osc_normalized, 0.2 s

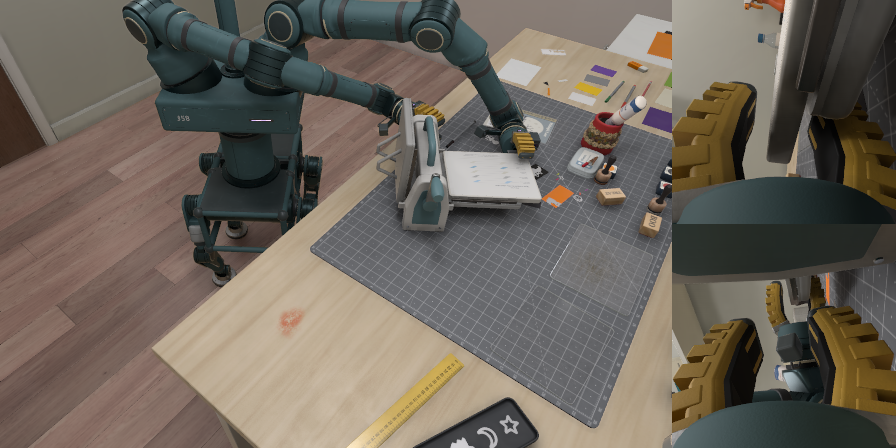R 249 552 81, 70 71 0, 0 0 -100, 32. L 360 743 74, 100 -1 1, 1 0 -100, 36. Camera 1232 349 769, -68 -3 -73, -5 100 0

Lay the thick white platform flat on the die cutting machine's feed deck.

[-0.007, 0.000, 0.007, 0.000, 0.000, 0.000, 0.31, -0.013, 0.005, -0.002, 0.000, 0.000, 0.000, 0.22]
